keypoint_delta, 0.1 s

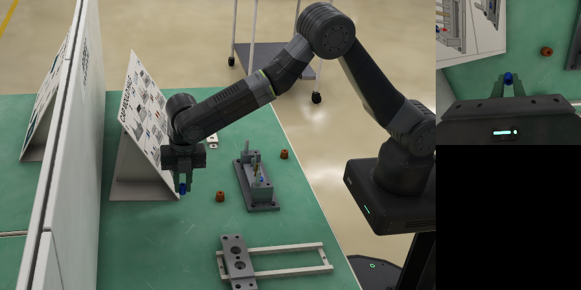R -56 830 1021, -1 100 0, 99 1 16, 18. Base. Camera 917, 2 56 83, 100 -4 0

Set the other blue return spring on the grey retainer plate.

R539487536519500503484499498 B500500500
